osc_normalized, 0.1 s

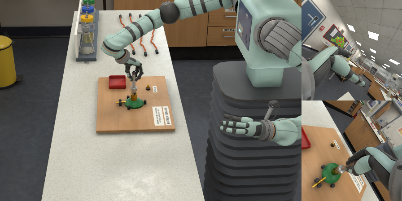R 470 -188 145, 0 0 -100, -93 -36 0, 4, tips 13 30 104, 21 45 105, 5 49 105. L 234 485 357, 92 -37 11, -32 -90 -30, 81, tips 13 10 103, 18 -89 104, 3 -89 105. Base. Camera 556 1698 1145, -7 -86 -51, -100 8 1

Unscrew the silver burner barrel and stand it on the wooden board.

[0.002, -0.001, 0.031, 0.000, 0.000, 0.000, 1.00, 0.000, 0.000, 0.000, 0.000, 0.000, 0.000, 0.000, 0.000, 0.000, 0.000, 0.000, 0.000, 0.000, 0.000, 0.000, -1.00, 0.000, 0.000, 0.000, 0.000, 0.000, 0.000, 0.000, 0.000, 0.000, 0.000, 0.000, 0.000]
